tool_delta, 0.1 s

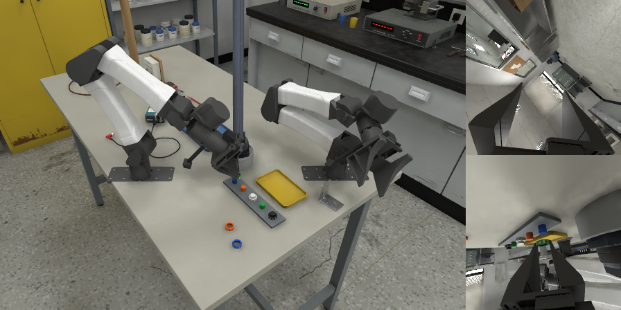R 7 645 749, 74 67 -5, 7 1 100, 23. L 333 565 604, -2 22 -97, 82 57 11, 75. Camera 694, 0 61 79, 100 0 0

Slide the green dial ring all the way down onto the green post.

R486479510503497502490 L500500500
